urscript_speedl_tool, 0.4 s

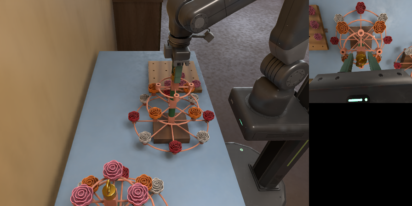R 83 441 617, 0 100 1, 11 1 -99, 39. Base. Camera 727, 1 68 73, 100 -2 0

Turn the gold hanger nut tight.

speedl(in_tool([-0.001, 0.001, 0.001, 0.00, 0.00, -0.01]), a=5)
rq_move(214)
set_base([0.000, 0.000, 0.000])
